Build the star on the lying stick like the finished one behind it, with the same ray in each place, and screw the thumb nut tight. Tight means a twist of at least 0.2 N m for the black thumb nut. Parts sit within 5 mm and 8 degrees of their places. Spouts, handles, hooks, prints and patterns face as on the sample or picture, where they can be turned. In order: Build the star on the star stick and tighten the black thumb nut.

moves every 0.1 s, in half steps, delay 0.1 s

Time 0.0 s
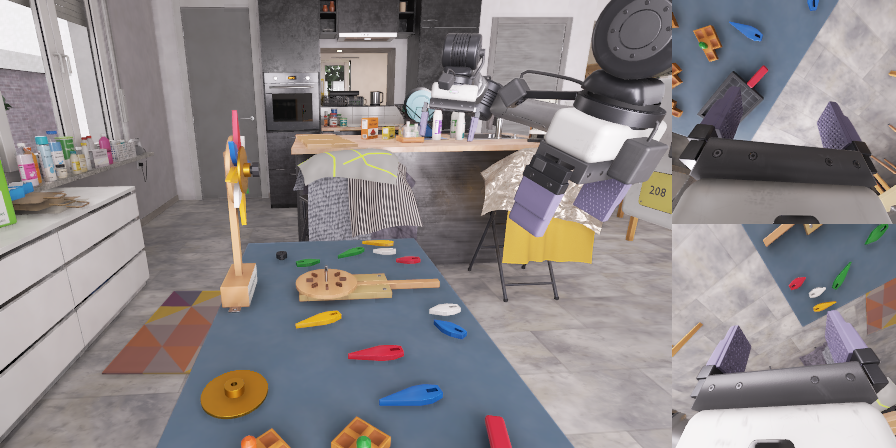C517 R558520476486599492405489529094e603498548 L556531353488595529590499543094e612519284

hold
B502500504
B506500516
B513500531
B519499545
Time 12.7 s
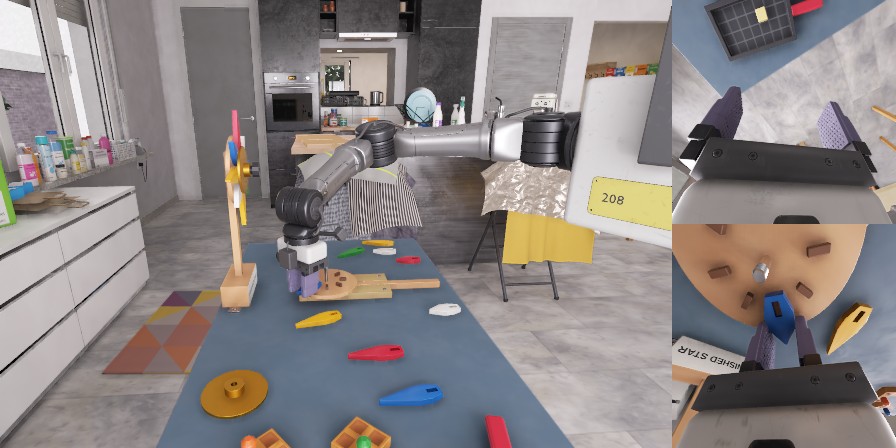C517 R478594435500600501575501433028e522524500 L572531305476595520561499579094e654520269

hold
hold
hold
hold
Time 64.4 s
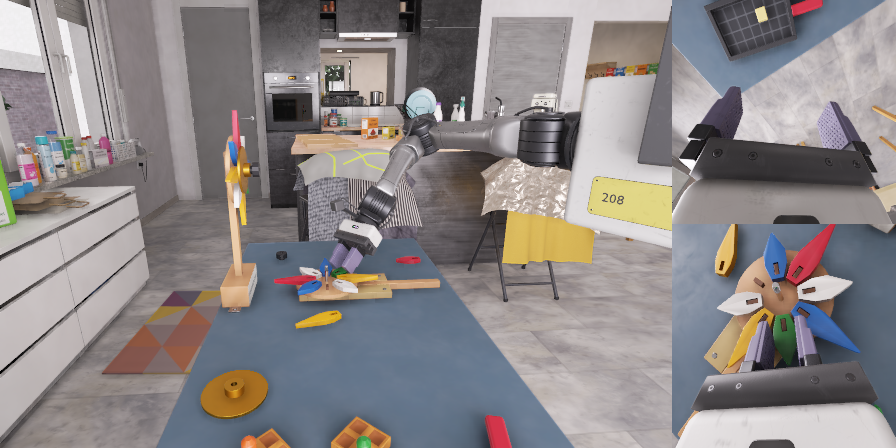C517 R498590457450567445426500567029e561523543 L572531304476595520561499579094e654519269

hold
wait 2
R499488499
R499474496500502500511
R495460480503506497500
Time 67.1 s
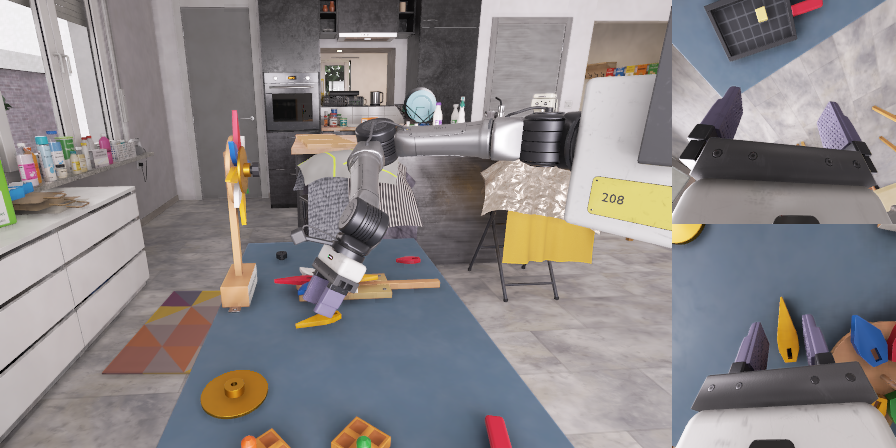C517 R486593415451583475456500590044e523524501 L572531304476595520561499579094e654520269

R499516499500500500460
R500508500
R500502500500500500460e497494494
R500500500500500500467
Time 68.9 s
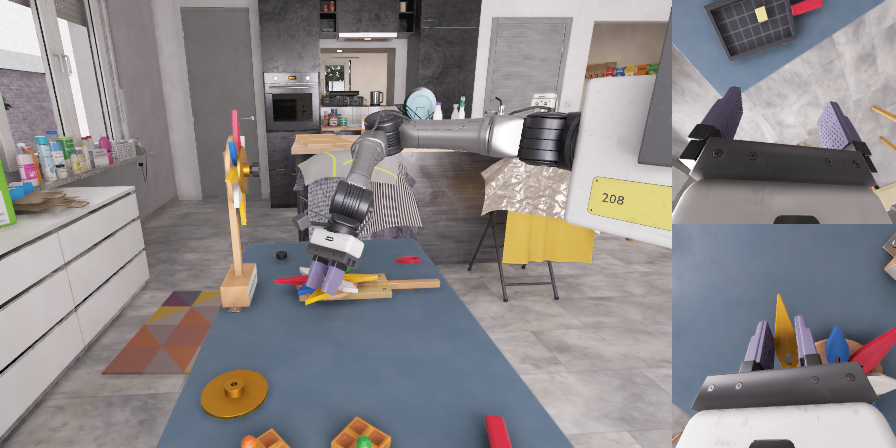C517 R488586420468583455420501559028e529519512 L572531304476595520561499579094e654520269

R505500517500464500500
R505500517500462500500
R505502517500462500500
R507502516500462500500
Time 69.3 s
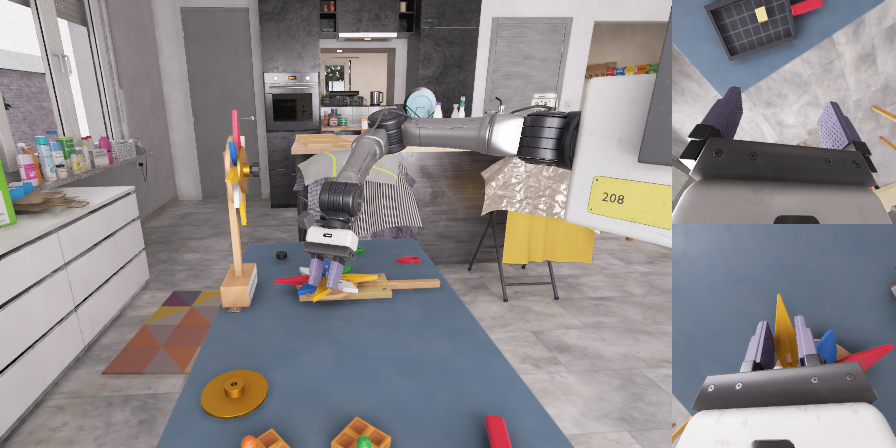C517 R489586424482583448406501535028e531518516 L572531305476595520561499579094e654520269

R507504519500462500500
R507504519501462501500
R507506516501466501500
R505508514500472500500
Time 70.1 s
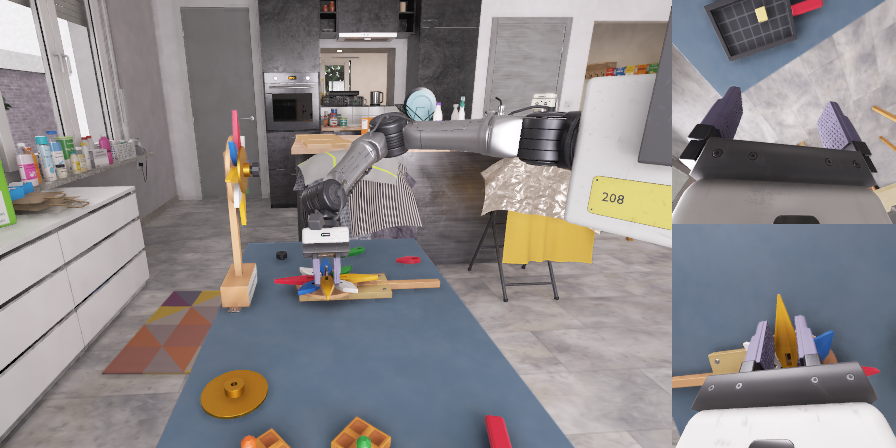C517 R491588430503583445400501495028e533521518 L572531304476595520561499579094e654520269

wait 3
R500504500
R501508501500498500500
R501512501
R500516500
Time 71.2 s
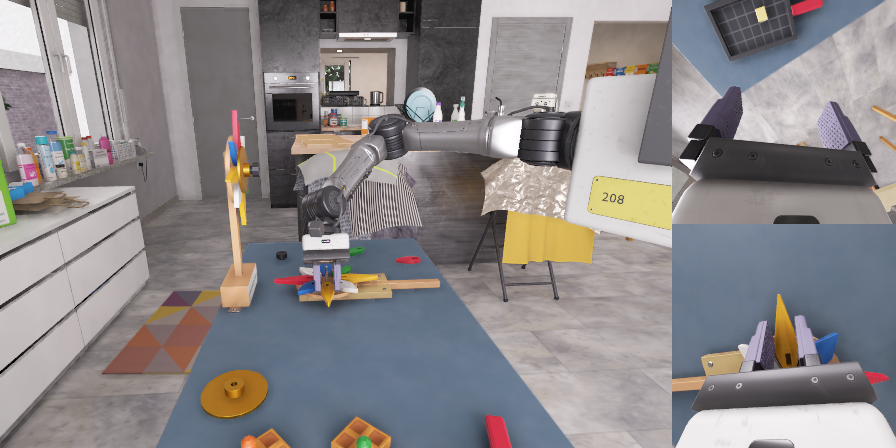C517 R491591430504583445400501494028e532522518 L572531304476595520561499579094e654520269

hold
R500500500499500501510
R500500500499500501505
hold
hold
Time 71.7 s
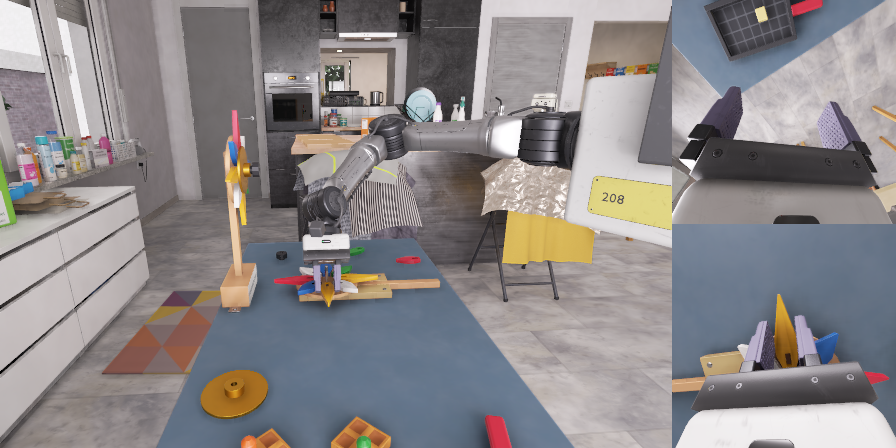C517 R491591430503583445400500494030e532522518 L572531305476595520561499579094e654520269

hold
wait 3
R499488499
R497476494500502500509
R489474477497502500500
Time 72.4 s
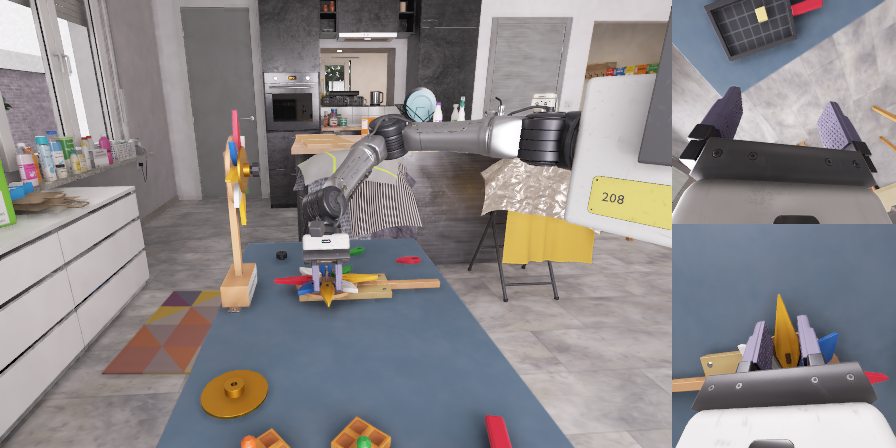C517 R491591430503583445400500494033e533522518 L572531304476595520561499579094e654520269

R478480457494502500500
R467490434489506500500e466498450
R458498419486508500500
R452500410486508500500
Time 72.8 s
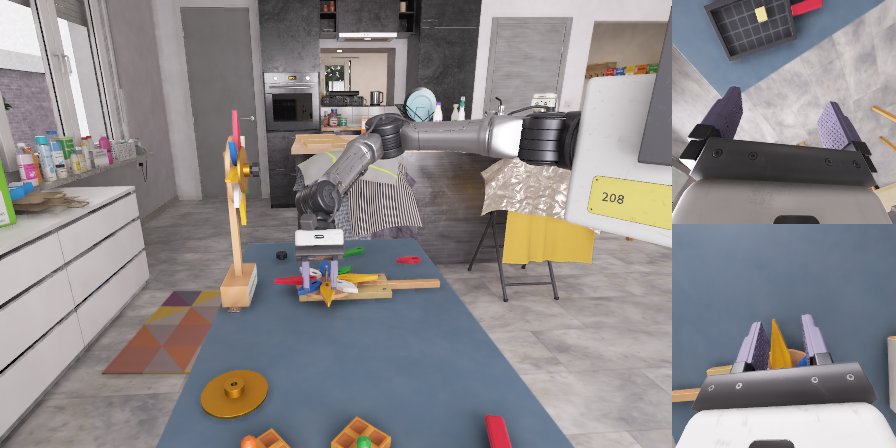C517 R486586418501580439400500498042e526521508 L572531305476595520561499579094e654520269

R452502410484508501500
R454504409484508501500
R454504409484508501500
R451502409484508501500
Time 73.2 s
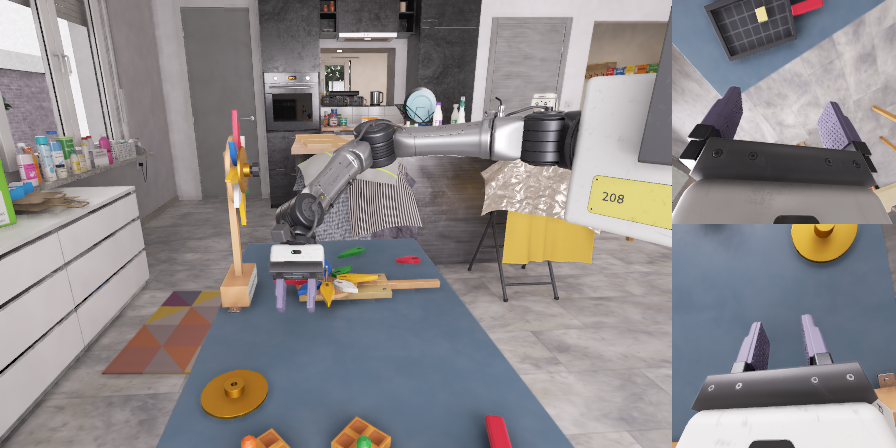C517 R476587401498573432400500503042e521525496 L572531305476595520561499579094e654520269

R451502409484510501500
R452502410486510503500
R454502411484508504500e490530415
R458502421486506503500
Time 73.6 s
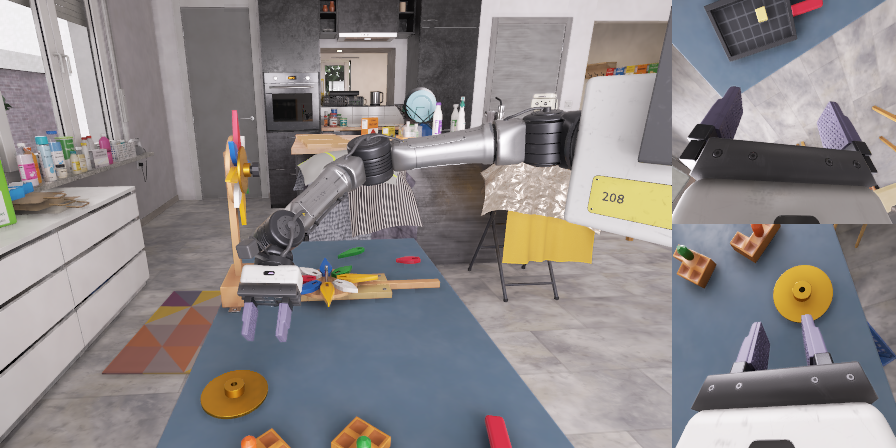C517 R466587380493565424400501509042e516532477 L572531305476595520561499579094e654520269

R465502434489506503500
R477502459493506501500
R489502480
hold
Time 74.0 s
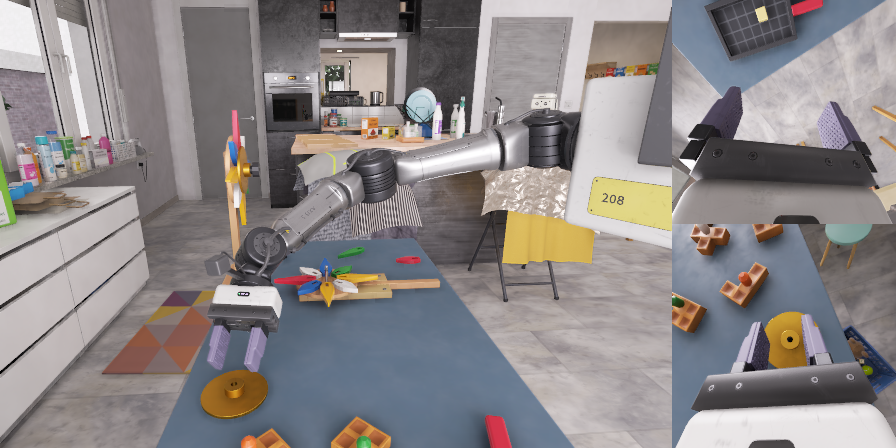C517 R459587365489558419401501514042e516538461 L572531304476595520561499579094e653520269

hold
hold
R499500499499500501500
hold
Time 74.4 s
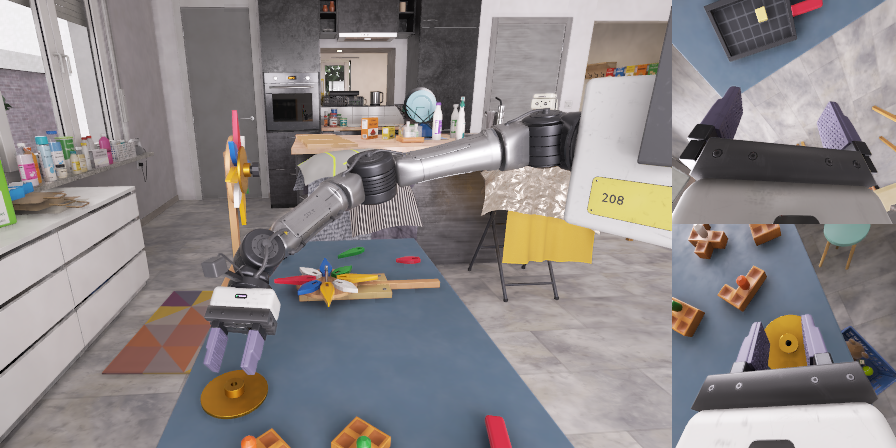C517 R458588365489558419401501514042e516538461 L572531305476595520561499579094e653520269

hold
hold
R500506500
R500514500
R500524497
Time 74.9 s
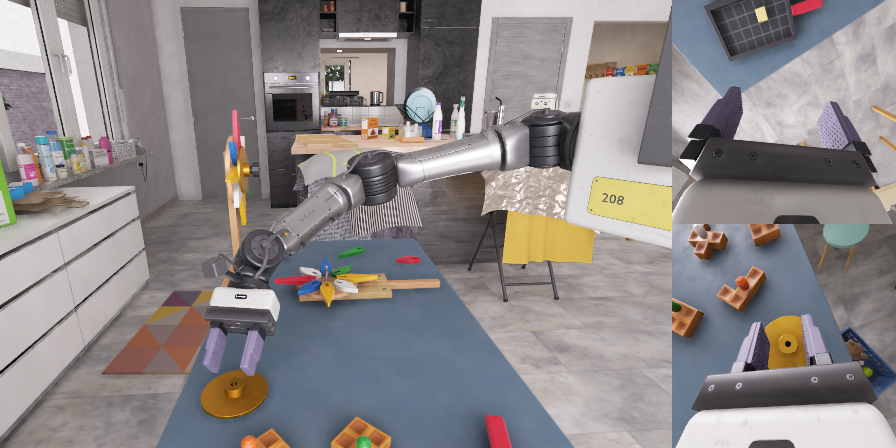C517 R458588365489558419401500514042e516539461 L572531305476595520561499579094e653520269

R500532497500498500460
R500528500500500500460
R499516501500500500460
R499508501
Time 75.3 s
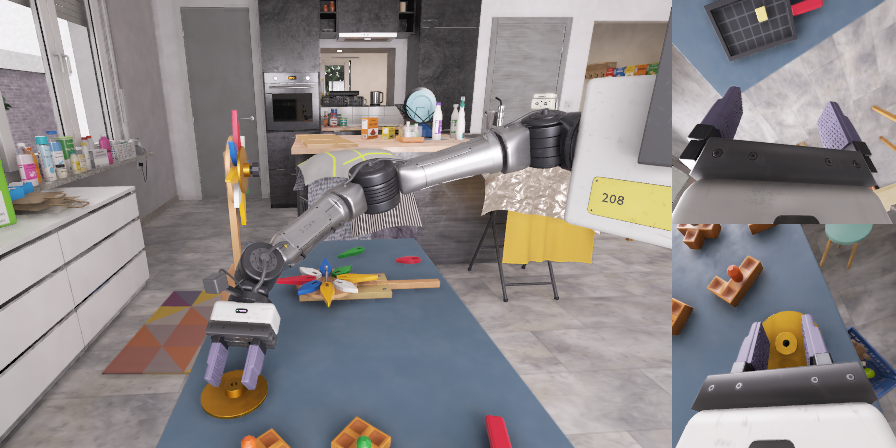C517 R458594365489558419401500513042e517543459 L572531304476595520561499579094e653520269

R500502500500500500464
hold
hold
hold
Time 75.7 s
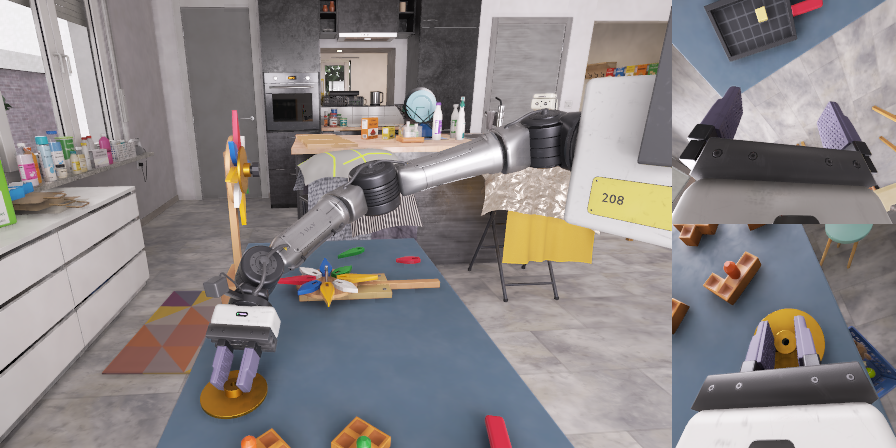C517 R458595365489558419401500513026e517544458 L572531304476595520561499579094e653520269

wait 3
R505486511
R511472526
R516454548
R524442566
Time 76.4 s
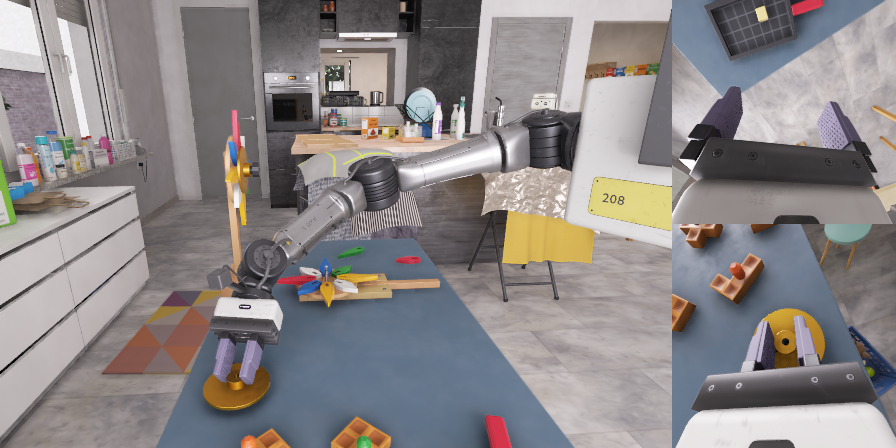C517 R459592367489557419401500513026e517541463 L572531304476595520561499579094e653520269

R530440574500498500500
R532450580
R535468586
R538484591500496497500
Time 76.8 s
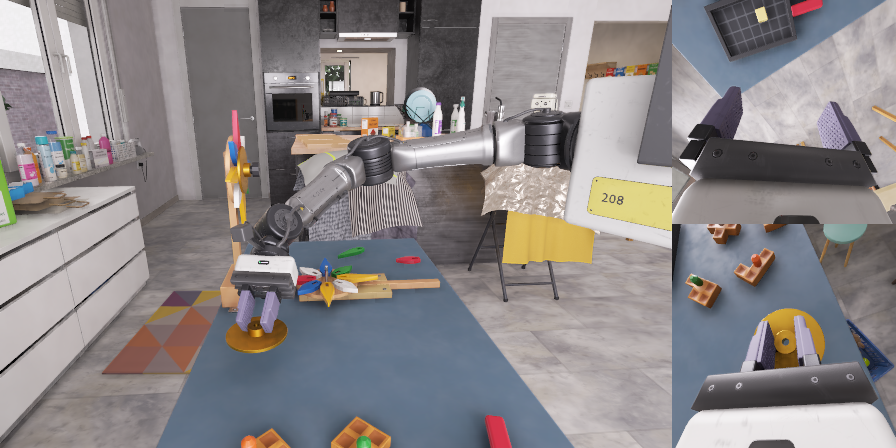C517 R465580383489558419401499513026e517531484 L572531305476595520561499579094e653520269

R539494593
R539498593500498500500e539486590
R538502594500498500500
R538502594
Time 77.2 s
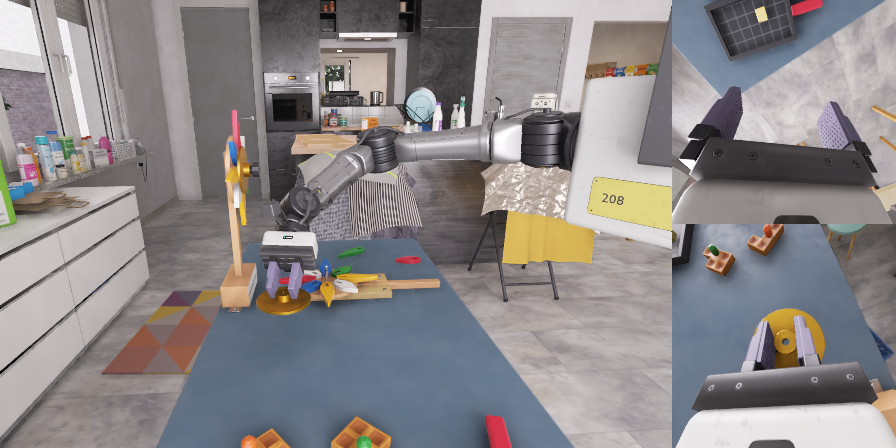C517 R473577403490558419401500512026e524528504 L572531305476595520561499579094e653520269

R538502594500498500500
R539500593500498500500
R538500594
R535500591500498500500
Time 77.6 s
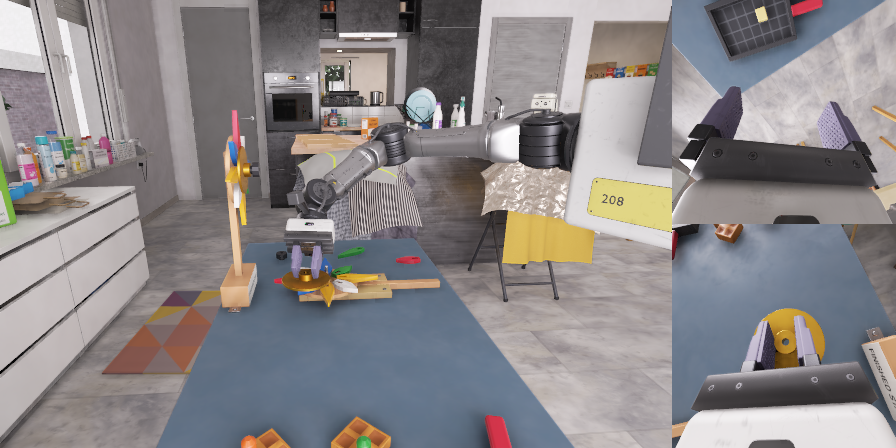C517 R482577424491558419401500511026e536527522 L572531304476595520561499579094e653520269

R532500580
R527502566500498500500
R518502541
R508506520
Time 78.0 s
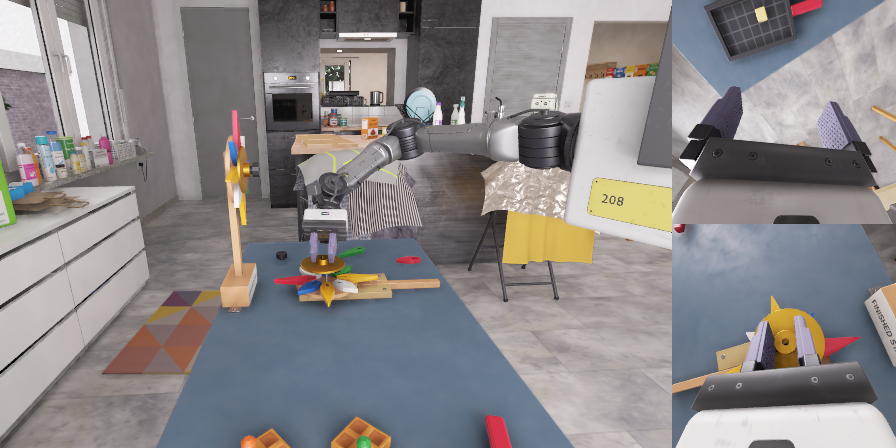C517 R489577442492557419400500510026e548524534 L572531305476595520561499579094e653520269

R501504507
hold
hold
hold
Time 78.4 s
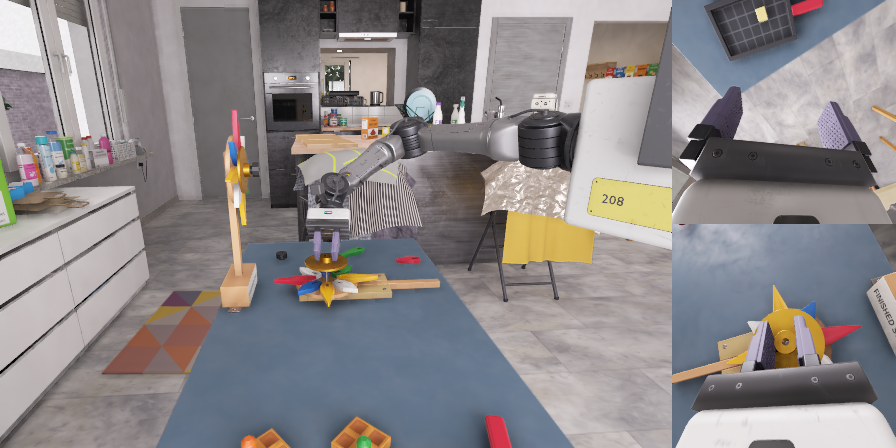C517 R490578445492557419400500509026e550524536 L572531304476595520561499579094e653520269

hold
R500504500501498499500
R500508500
R500514500
R501518499
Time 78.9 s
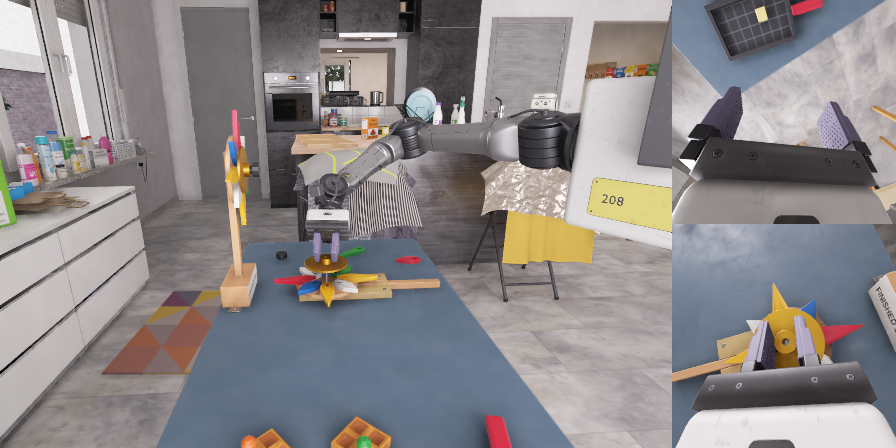C517 R490579445493558419400500509026e549524535 L572531304476595520561499579094e653520269

R501522499
R500522500
R500520500
R500520500
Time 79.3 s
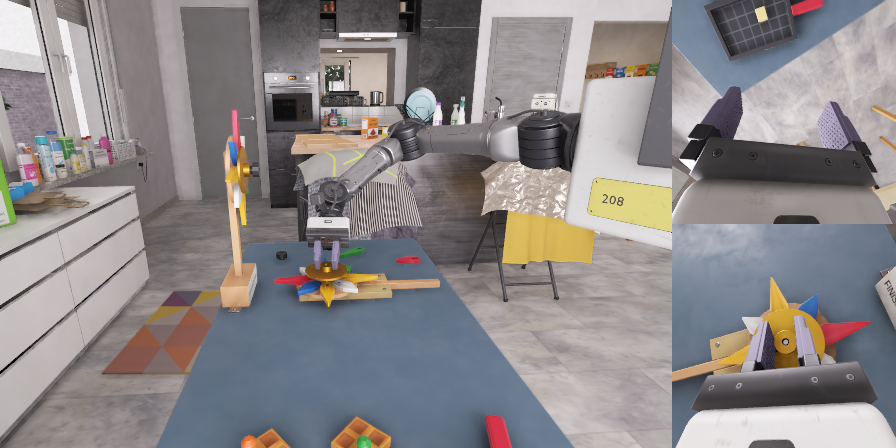C517 R490584445493558419400500508026e548525534 L572531304476595520561499579094e653520269

R499516501
R499510501
hold
hold
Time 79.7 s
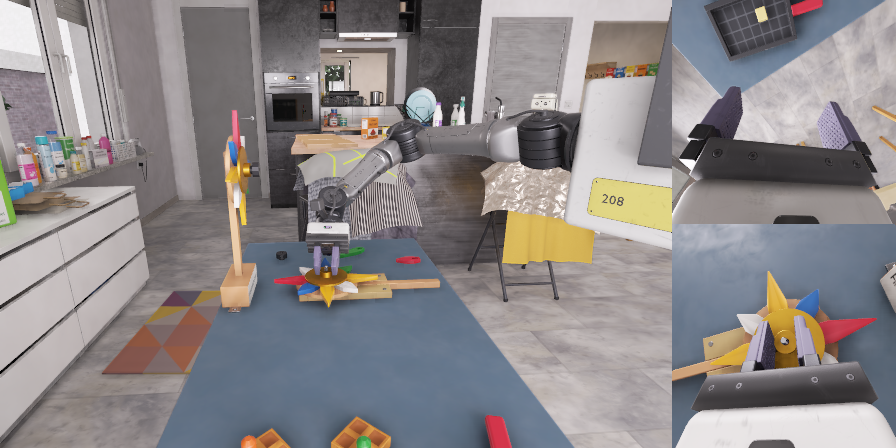C517 R490587445493558419400500508026e547526534 L572531304476595520561499579094e653520269

R501500499499500499512
hold
R500502500
hold
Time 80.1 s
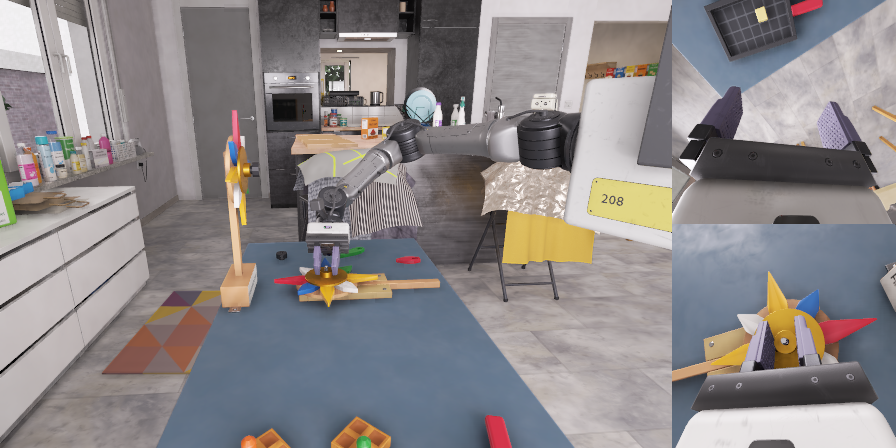C517 R490587445493557418400501509032e547526534 L572531305476595520561499579094e653520269

hold
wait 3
R501488499500500500505
R501474501
R493464513500504500500
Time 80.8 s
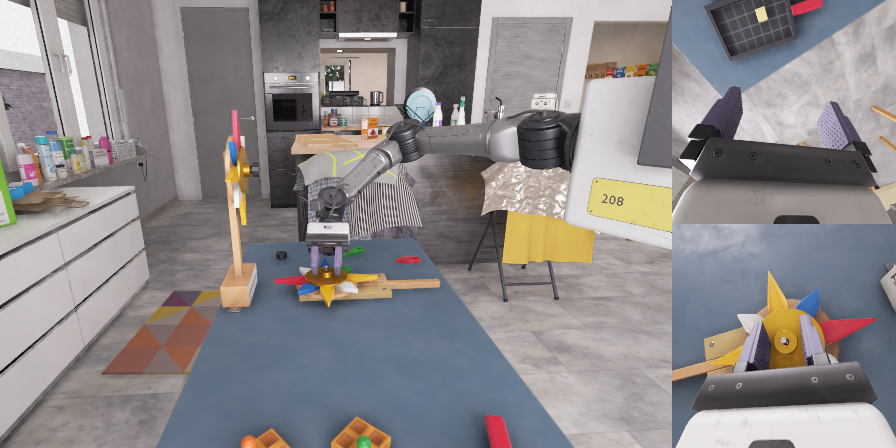C517 R490586445493557418400501508038e548526534 L572531304476595520561499579094e653520269

R481462527500510500500
R465476547500516500500
R453496567500522500500
R448508578500528500500
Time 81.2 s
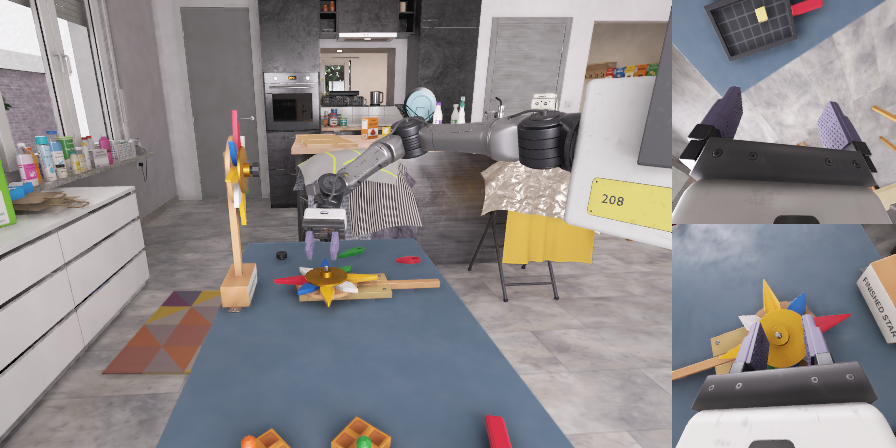C517 R486579451488558419401501515043e551524537 L572531304476595520561499579094e653520269

R443514582500530500500
R442518584501528501500
R442522584501528501500
R442522584500530500500
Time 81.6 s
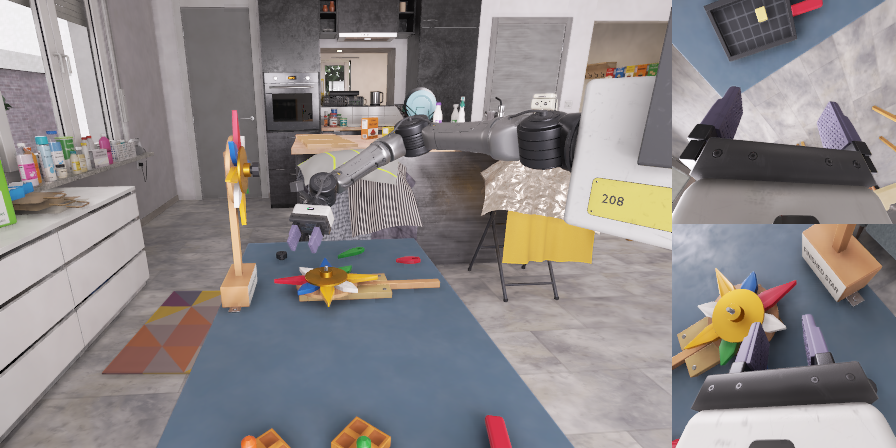C517 R474582469471558424407500536043e554523539 L572531305476595520561499579094e653520269

R445522584500530500500
R450520575500526500500
R459518561501522501500
R472512538501514501500
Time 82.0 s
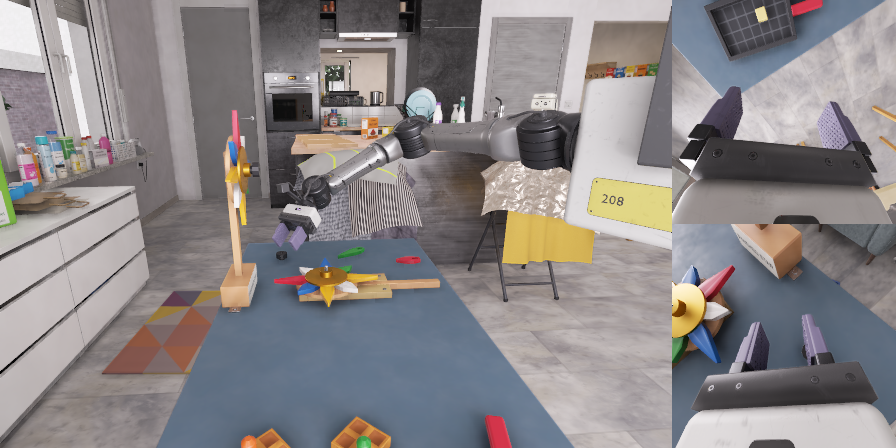C517 R461587487455558431416501555043e553524538 L572531305476595520561499579094e653520269

R485508520500508500500
R496504507
hold
hold
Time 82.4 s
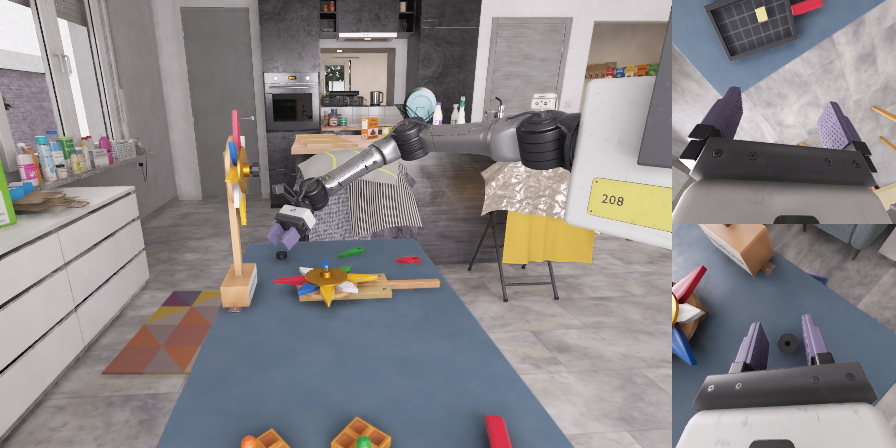C517 R457588493450557435421500561043e552525537 L572531304476595520561499579094e653520269

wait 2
R500506500
R500514500
R501524499
R501530499501498501460
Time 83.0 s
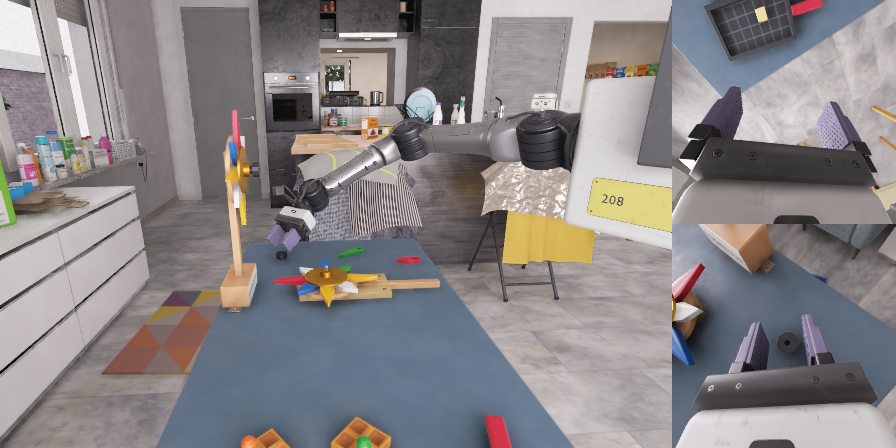C517 R457590493450558435421500561043e551526536 L572531305476595520561499579094e653520269

R500526500501498501460
R500518500500500500460
hold
R500502500500500500463
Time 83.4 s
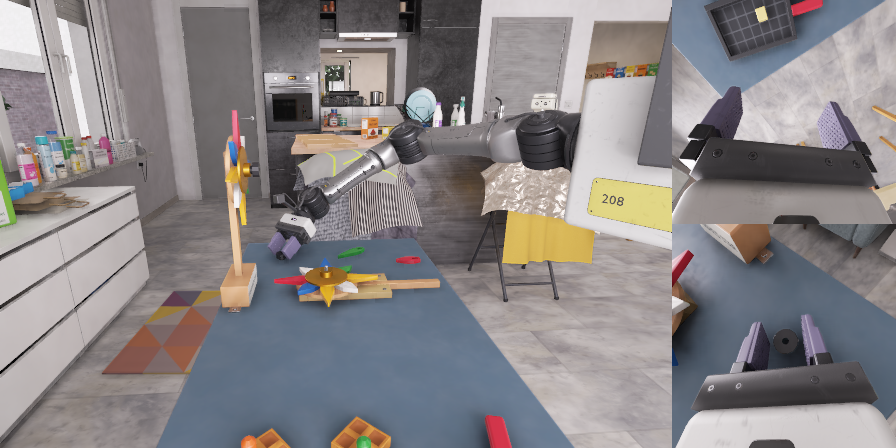C517 R457595492450557435420500560037e550527535 L572531304476595520561499579094e653520269

hold
hold
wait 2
R507486487500496500500
R518470472500492500500
